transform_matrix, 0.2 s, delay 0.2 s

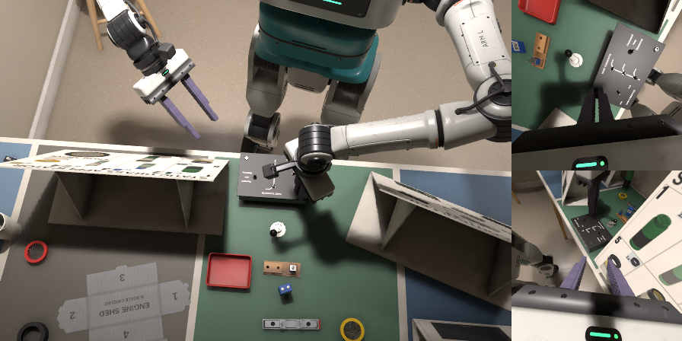R 378 -178 125, 26 64 -72, 93 -38 0, 50. L 441 82 59, 0 0 -100, -72 -69 0, 8. Base. Camera 785 84 1023, -35 -12 -93, -31 95 0
right matrix: 0.272 0.926 0.263 0.378 0.664 -0.378 0.644 -0.178 0.696 -0.001 -0.718 0.125; gripper: 0.050
left matrix: 0.694 -0.720 0.001 0.441 -0.720 -0.694 -0.004 0.082 0.003 0.002 -1.000 0.059; gripper: 0.008
base: 0.000 0.000 0.000

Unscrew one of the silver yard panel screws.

right matrix: 0.273 0.926 0.263 0.378 0.664 -0.379 0.644 -0.178 0.696 -0.001 -0.718 0.125
left matrix: 0.987 0.163 -0.002 0.440 0.163 -0.987 0.000 0.081 -0.002 -0.001 -1.000 0.059; gripper: 0.000
